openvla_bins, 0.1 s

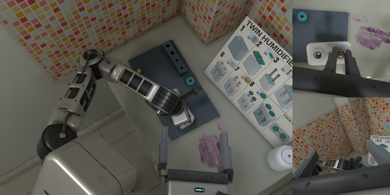R 97 78 566, 5 -90 43, 99 10 9, 110. L 136 53 977, 39 21 90, 28 90 -34, 18. Base. Camera 1108, -5 -34 -94

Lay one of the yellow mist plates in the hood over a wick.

128 128 128 128 128 128 255 128 130 131 128 128 128 32 128 128 128
